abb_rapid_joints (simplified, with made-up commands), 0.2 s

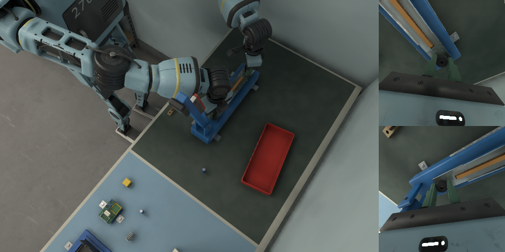R joints 88 -4 -105 34 -86 75 59, 582 -53 87, -1 -5 -100, 35 94 -5, 25. L joints 78 14 -72 44 -113 83 -116, 603 182 84, 1 0 -100, -58 81 -1, 25. Torso joints 510. Base. Camera 773 -463 1055, -23 31 -92, 85 52 -4
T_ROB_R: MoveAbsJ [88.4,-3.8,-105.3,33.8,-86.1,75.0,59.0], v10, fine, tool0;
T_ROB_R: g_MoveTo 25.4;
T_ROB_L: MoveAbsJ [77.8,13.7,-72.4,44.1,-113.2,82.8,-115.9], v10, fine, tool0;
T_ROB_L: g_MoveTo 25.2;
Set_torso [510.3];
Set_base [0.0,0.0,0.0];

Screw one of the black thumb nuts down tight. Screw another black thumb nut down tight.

T_ROB_R: MoveAbsJ [88.4,-5.0,-106.8,32.0,-84.9,74.9,63.9], v40, fine, tool0;
T_ROB_R: g_MoveTo 0.2;
T_ROB_L: MoveAbsJ [78.0,13.7,-72.9,44.0,-112.7,82.7,-121.8], v10, fine, tool0;
T_ROB_L: g_MoveTo 0.0;
Set_base [0.0,-0.1,0.0];
